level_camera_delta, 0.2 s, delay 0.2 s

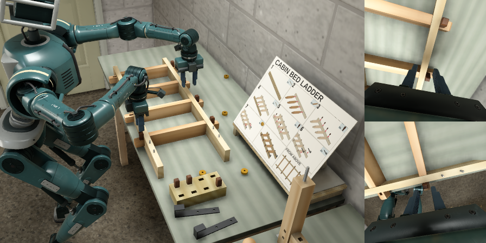R -155 855 1108, 0 100 0, 33 0 -94, 30. L 29 852 1399, 0 100 0, 94 0 34, 39. Base. Camera 964, 0 60 80, 100 0 0

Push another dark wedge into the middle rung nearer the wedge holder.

R506499489500500500501 L500501500 B500500500
